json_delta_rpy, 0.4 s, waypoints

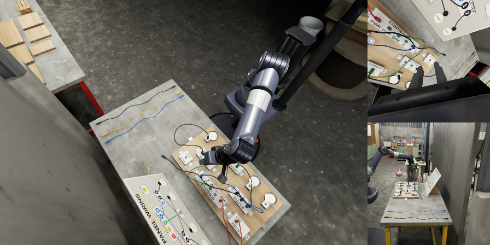R 597 191 229, 23 -32 -92, 83 -43 36, 30. Base. Camera 841 326 1008, -32 -39 -87, -80 60 3

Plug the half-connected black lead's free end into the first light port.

{"arm": {"position": {"x": 52.6, "y": -103.4, "z": -11.3}, "rotation": {"roll": -16.0, "pitch": 14.9, "yaw": 19.4}}, "base": {"forward": 0.0, "left": -0.2, "turn_left": 0.0}}
